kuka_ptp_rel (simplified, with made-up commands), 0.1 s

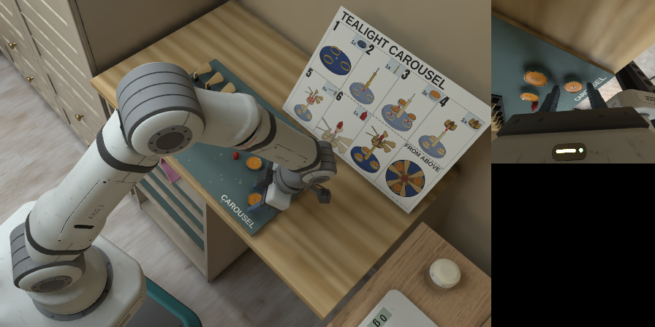R joints 37 30 108 15 65 22, 432 -212 34, -16 41 -90, -93 -37 0, 52. Torso joints 432. Camera 3 -403 938, 46 25 -85, 56 -83 7

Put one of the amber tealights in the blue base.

GRIP(33.1)
